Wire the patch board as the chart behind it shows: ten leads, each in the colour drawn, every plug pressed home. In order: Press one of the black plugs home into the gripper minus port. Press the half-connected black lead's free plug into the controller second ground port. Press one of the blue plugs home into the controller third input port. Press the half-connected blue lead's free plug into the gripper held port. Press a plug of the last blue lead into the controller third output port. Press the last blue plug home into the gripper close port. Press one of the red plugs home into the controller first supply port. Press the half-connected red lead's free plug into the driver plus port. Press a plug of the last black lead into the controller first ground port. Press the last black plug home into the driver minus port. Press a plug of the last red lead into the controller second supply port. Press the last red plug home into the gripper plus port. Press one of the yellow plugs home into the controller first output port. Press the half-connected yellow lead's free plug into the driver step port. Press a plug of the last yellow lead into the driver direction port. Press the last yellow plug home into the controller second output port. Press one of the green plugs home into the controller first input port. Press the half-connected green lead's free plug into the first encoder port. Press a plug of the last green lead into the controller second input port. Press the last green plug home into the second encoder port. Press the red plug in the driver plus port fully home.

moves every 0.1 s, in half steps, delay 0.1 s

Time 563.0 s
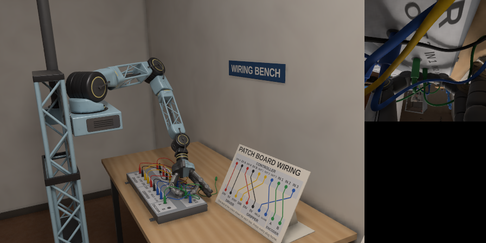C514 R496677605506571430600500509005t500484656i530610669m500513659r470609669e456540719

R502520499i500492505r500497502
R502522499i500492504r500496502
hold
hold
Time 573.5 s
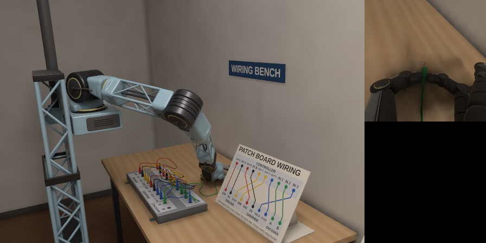C514 R539688672521568571598486485005t500483657i530617663m500512658r470622660e499561545

R500504500i500492506r500490508
R500496500t500511494i500492505r500490508
R499486503t500512494m500483491r500490507
R499472503i500497502r500490507
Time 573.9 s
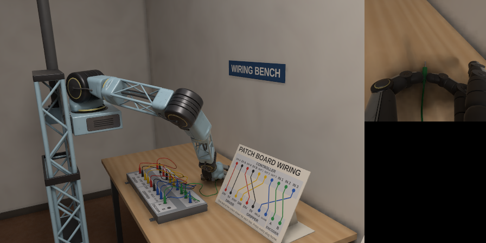C514 R539687672521568570598485485005t500484657i530607671m500512659r470616664e499561545

R500460500i500496502
R502454499t500509495i500495503m500487492r500493504
R500460500t500505497i500497502m500492496r500493504
R500476500i500497501
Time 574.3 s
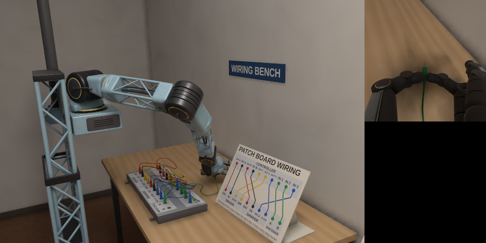C514 R539679672520568571598486485004t500484658i530602674m500512660r470606671e500554544

Ri500499500r500495503
Rm500492495r500496502
Ri500497501
R500496500t500506496m500490494
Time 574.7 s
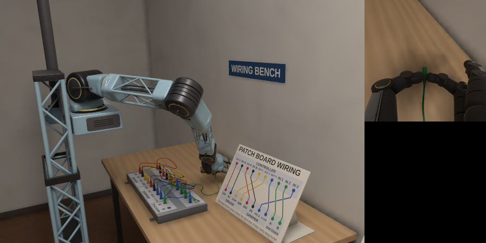C514 R539677672520568571598486485004t500484658i530600674m500512660r470599675e500551544

R500478500t500507496i500496501m500489493r500498500
R499456498500498500500i500497501
R498424496498496501500t500508496m500488493r500497501
R498396494498494501500
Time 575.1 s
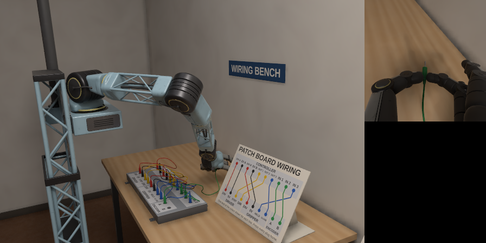C514 R539671672519568571598486486004t500484658i530595676m500512660r470597675e500546544

R499384492496490502500t500509495m500486492r500498501
R497384488494486502500t500511494m500484490
R493400483487480501500t500512493m500482489
R487420475480472500500t500514492m500479487e485376537
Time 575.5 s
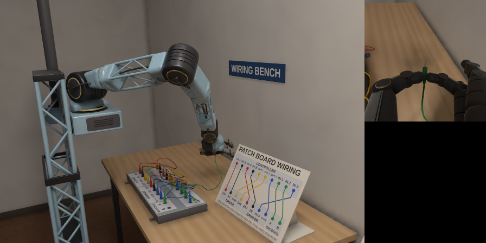C514 R538647670514571569599487494004t500484658i530595676m500512660r470595676e498521545

R485438470475464498500t500516490m500476484e485386546
R484458463471462493500m500475482e489386570
R482474464466462486500t500517489m500474482e494384596
R480486465461460480500e491384615
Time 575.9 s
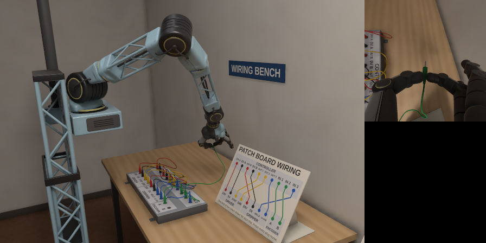C514 R533635662501584554595483525004t500484658i530595676m500512660r470595676e495490560

R481488460458456474500
R482490460462458473500
R483490461468460470500
R486494463472462471500
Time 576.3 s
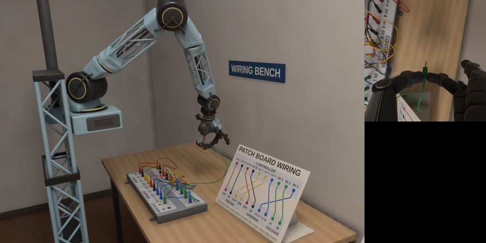C514 R530634654504594534582477552004t500484659i530595676m500512660r470595676e492473578

R488494462479466472500
R486496463484468472500
R483496455487464471500t500516489i500499501m500477484r500499500
R479496450492460466500t500517489m500475483
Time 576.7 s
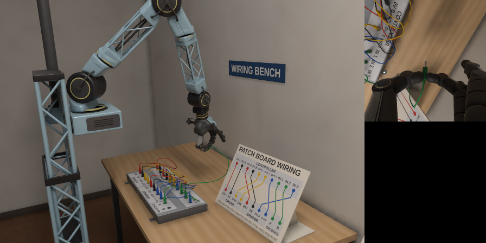C514 R527633645519595524557469576004t500484659i530595676m500512660r470594676e485458603

R474496439498458466500t500517488m500474482e482480573
R470498430505456465500e498498525
R468500427510454472500e512512462
R468502427512454477500e516520417
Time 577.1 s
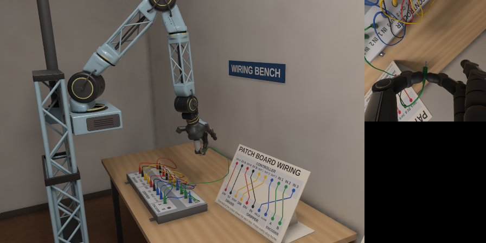C514 R521632634531589533526459588004t500484659i530594677m500512660r470594676e483456610

R466502427514452481500e513524399
R458504424511444480500e508526398
R450506424506436478500e506526408
R443506424502434475500
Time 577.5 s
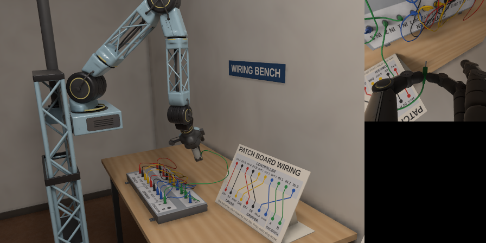C514 R513632619528582550484452586004t500484659i530594677m500512660r470594676e485460592

R441506430499434472500
R443508433497432468500
R444510437496432465500
R444512437497434464500
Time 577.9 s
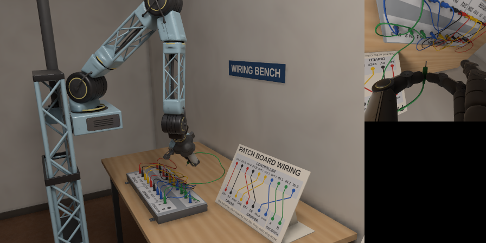C514 R501633605518578561436463567004t500484659i530594677m500512660r470594676e485465578

R443514440497434464500
R441516440501432462500
R440526443504434463500
R442550447510438472500e514568426
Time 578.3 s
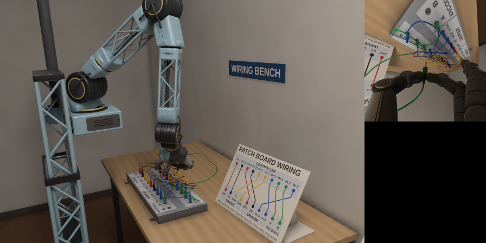C514 R488636592508574566405486527004t500484659i530594677m500512660r470594676e485470566

R449574452512448482500
R463596470510464489500
R477602486506480493500
R486590497501490497500
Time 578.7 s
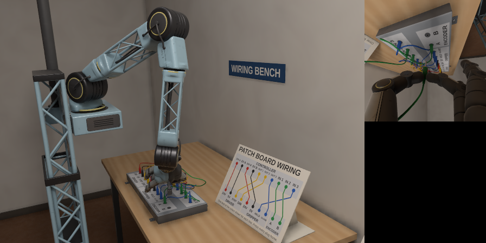C514 R478652584495569572400499494004t500484659i530594677m500512660r470594676e489488552

R493568499
R496546502
R498526501
R500510500t500518489m500475484
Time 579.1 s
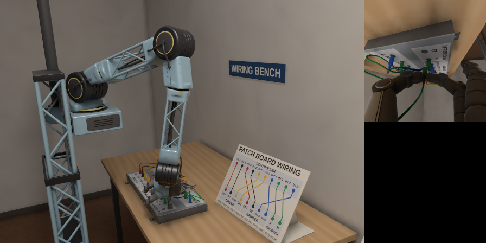C514 R476666584493569572400499491004t500484659i530594677m500512660r470594676e494504546

Rt500514491i500499500m500480488r500499501
R500500500t500511493i500497501m500485491r500496502
Rt500510494m500487493r500497501
Ri500500499r500499500
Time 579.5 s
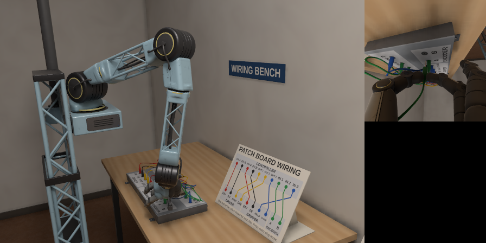C514 R476666584493569572400499491004t500485659i530592677m500512660r470592677e494505546

Ri500502499r500502499
hold
hold
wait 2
R501502497497500499500
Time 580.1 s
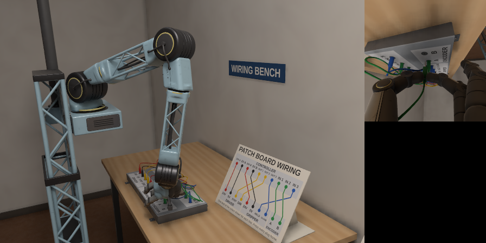C514 R476666584493569572400499491004t500485659i530594676m500512661r470593677e494504546

R502502495494500496500
R501504493493500494500
R501504493491500495500
R504506494491500495500
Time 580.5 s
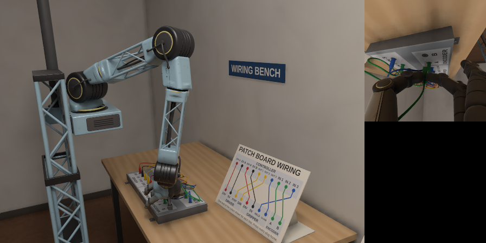C514 R477667582495573568400502491004t500485659i530594676m500512661r470593677e493503545

R505508496494500496500
R501510497
R499510498
R500510500
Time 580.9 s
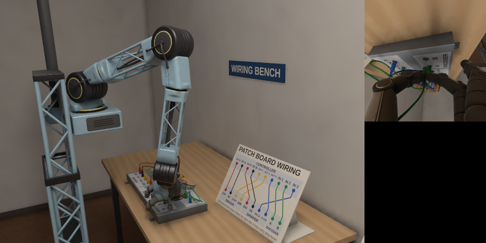C514 R477669582497574567400503491004t500485659i530594676m500512661r470593677e492504545

R500510500
R500510500
R500510500
R500498500t500511494i500501500m500484491r500502500
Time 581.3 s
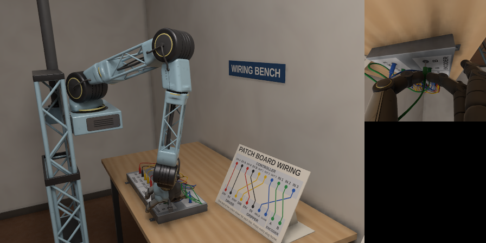C514 R477670582497574567400504491004t500485659i530594676m500512661r470593677e493505544

Rt500512493m500483490
hold
hold
R500500500
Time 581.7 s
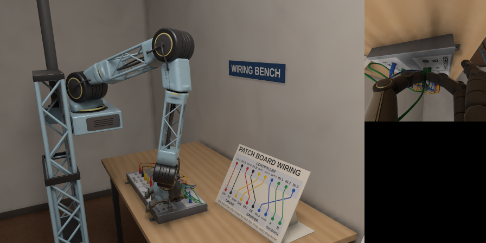C514 R477670582497575567400503491004t500485659i530595676m500512661r470595677e493505544

hold
Rt500510494i500498500m500486492r500499500
Rt500509494i500499500
R499498498503500501500t500508495m500487493
R501494497505500502500m500488493
R501494497507500501500
R500496500507500501500
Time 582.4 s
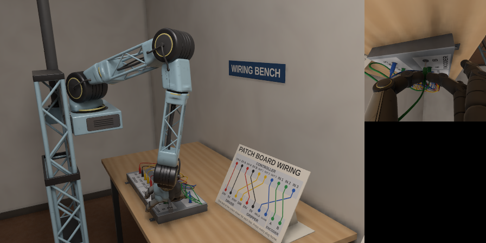C514 R477669581496573568400503491004t500485659i530594676m500512661r470594677e493505544

R499502503
R500506504m500489494
R501510502502500499500
R500510500
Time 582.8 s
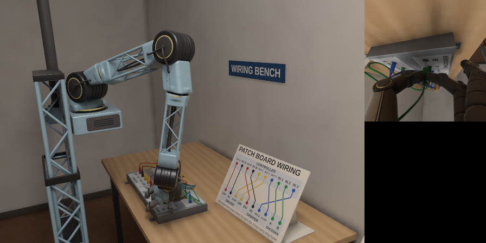C514 R477670582496571570400503491004t500485659i530594676m500512661r470594677e493507544

R500510500
R501508502
R500506500
hold
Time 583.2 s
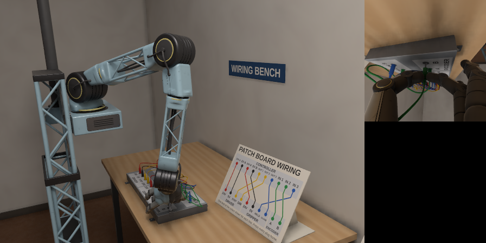C514 R477672582496571571400503491004t500485659i530594676m500512661r470594677e493509543

R498502501i500501500m500488493r500501500
Rm500489494
Rm500487493
R500502500t500512493i500501499m500482489r500501499
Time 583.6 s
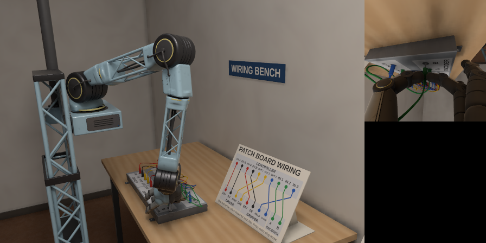C514 R477672582496571571400503491004t500485659i530595676m500512661r470595676e493509543

R500506500t500515490m500477484
R500508500t500517489m500474482
R500510500t500519487m500471479
Rt500517489i500503499m500474482r500502499
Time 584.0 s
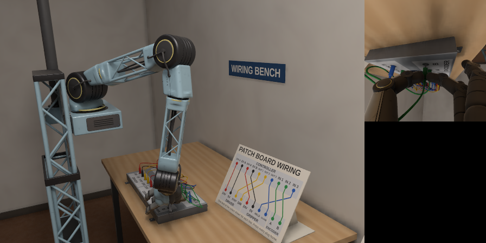C514 R477673582496571571400503491004t500485659i530596675m500512661r470596676e493510542

Rt500508493i500512494m500486490r500513493
R498500501t500498498i500521488m500500497r500525485
R499500503t500494499i500520487m500506499r500520487
R500500504t500494500i500516489m500507500r500515488
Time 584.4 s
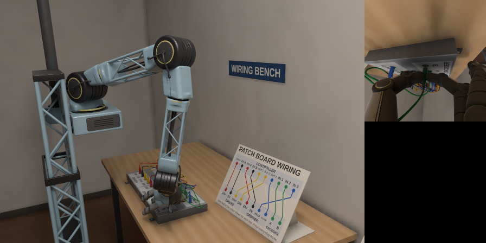C514 R477674582496571571400503491006t500483658i530614665m500513659r470617664e494511542

R499500507t500495500i500511491r500508493
R498500510t500498500i500506495
R498500510
R499500507t500506500m500496500
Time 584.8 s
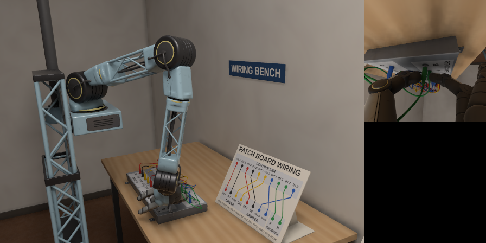C514 R477674583496571571400503491016t500479658i530624658m500519660r470624657e494511542

Rm500495500
R498502501m500495500
Rt500499500m500495500
R498504501t500505496i500498502m500489494r500497503
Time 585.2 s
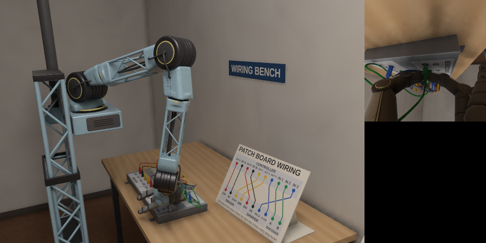C514 R477674584496571571400503491008t500483658i530624657m500515661r470625657e494511542

R498508501t500513492i500493506m500480487r500493506
R500510500t500519488m500473480r500493506
R500512500t500518490i500492506m500474482r500492506
R500516500i500492506r500492506
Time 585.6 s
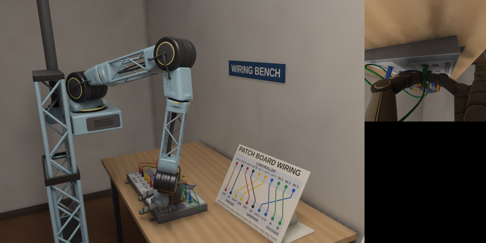C514 R477675584496571571400503491005t500484656i530618663m500513659r470618662e494512542

R500520500i500492506r500492506
R500522500i500492505r500492505
R500522500i500492505r500492505
R499518498i500493504r500492505
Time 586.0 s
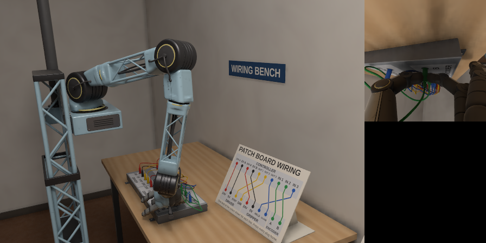C514 R477676584496570571400503491005t500484656i530607670m500513658r470607670e494514542

R499520498i500492504r500492505
R499522498r500493504
Ri500494503
Ri500494502
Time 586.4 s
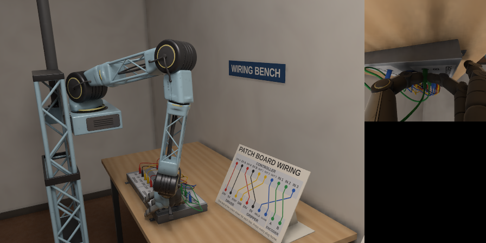C514 R477677584496571571400503491005t500484656i530600674m500513659r470600674e495514542

hold
Ri500497501r500498501
R497514499t500515492i500503499m500476485r500501499
R497508499t500508497i500512494m500487493r500512493
R498504501t500499501i500521488m500500499r500521487
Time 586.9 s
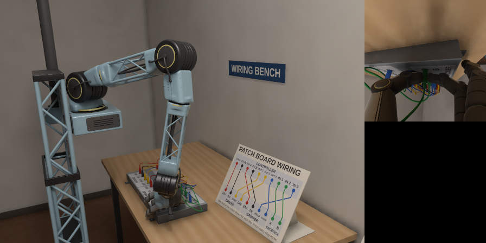C514 R477677584496571571400503491005t500484656i530596675m500513659r470599675e494514542

R499502503t500496502i500521487m500505502r500522485
R500494496t500495502i500516489m500506502r500513490
R502478484t500495502i500511491m500506502r500506494
R503454472496500500500m500502500r500505496
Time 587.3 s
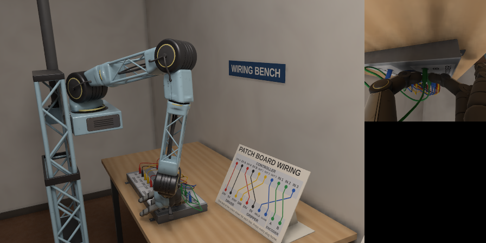C514 R477676583496571571400503491014t500480658i530619661m500518660r470620662e494514542

R504430468488500498500t500499500r500503497
R503420472480500498500t500501500
R503426481472500497500r500505496
R500444491473500499500t500501500r500505496e477406547
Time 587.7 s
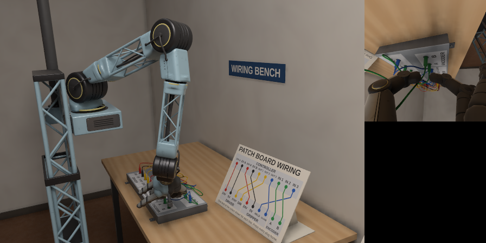C514 R478662577497578562400503491017t500479658i530624657m500519660r470618663e491497547

R499464498480500500500e482436534
R499482498489500500500r500504496e492466521
Rr500502498e500488511
R502498499
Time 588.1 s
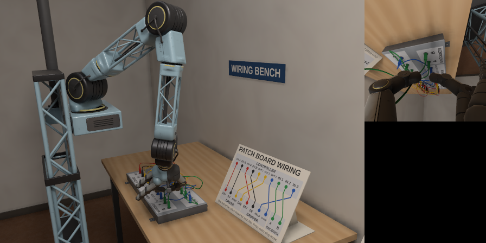C514 R477655576498585552400503491016t500479658i530624657m500519660r470624658e488483555

R500500500
hold
R500496500
R500486500e500484500
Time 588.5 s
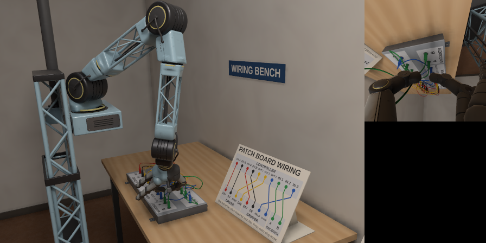C514 R478655576498585552400503491016t500479658i530624657m500519660r470624657e488482555

R500470500e499468498
R500456500e498454501
R500450500e498450505
R501452502e500452504
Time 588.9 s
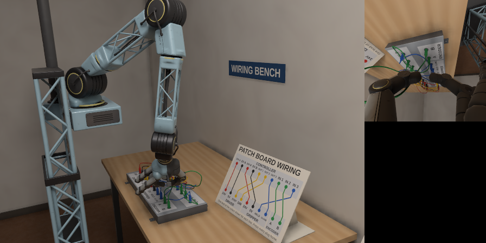C514 R478647576498585552400503491016t500479658i530624657m500519660r470624657e487476555

R499456503e501456502
R500460500e502460499
R499460498e501460497
R500458500e499458498
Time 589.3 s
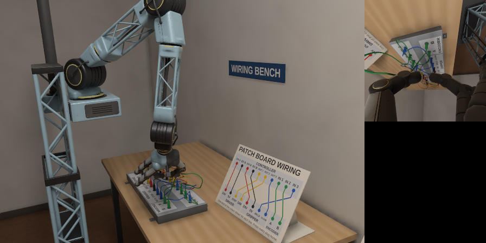C514 R478638576498585552400503491016t500479658i530624657m500519660r470624657e487467556

R498460501e500458500
R498466501e503466497
R500480500e506478493
hold
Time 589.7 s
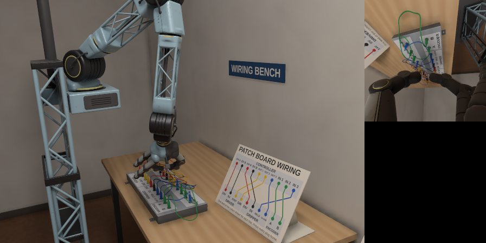C514 R477630576498585552400503491016t500479658i530624657m500519660r470624657e487458556

hold
hold
hold
hold
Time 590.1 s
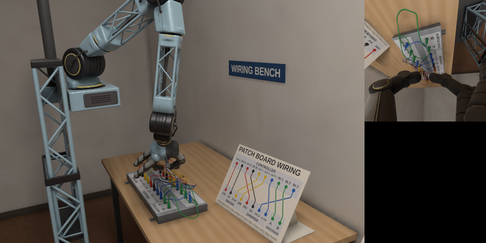C514 R478630576498585552400503491016t500479658i530624657m500519660r470624657e488458555

hold
hold
hold
hold
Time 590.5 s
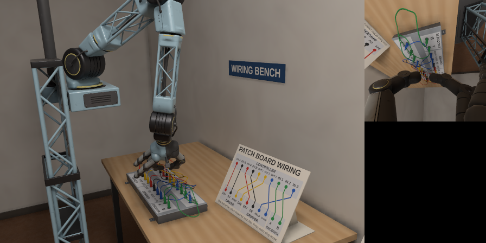C514 R478630576498585552400503491016t500479658i530624657m500519660r470624657e488457555

hold
hold
hold
R491498519
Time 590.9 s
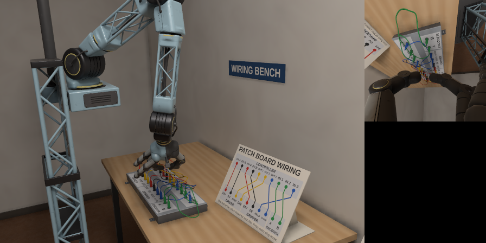C514 R478630576498585552400503491016t500479658i530624657m500519660r470624657e488457555

R483500542
R477500567502502504500
R475500583504502509500
R479502596507500512500
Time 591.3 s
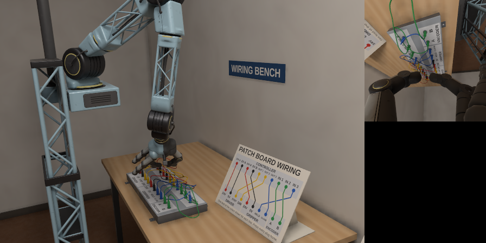C514 R474630586496585553400501492016t500479658i530624657m500519660r470624657e488457556

R486504604509500516500
R494504607507500521500
R502504610507500525500
R507504621503500527500
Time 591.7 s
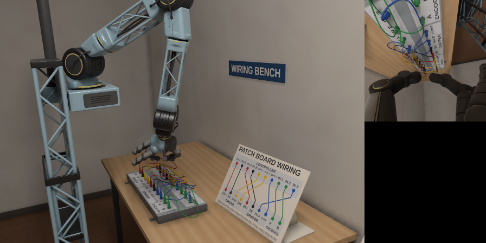C514 R472631611484580558401486492016t500479658i530624657m500519660r470624657e499462573

R505506631498500525500
R489506646491500519500e528506621
R473506660485498511500
R462508663483498505500
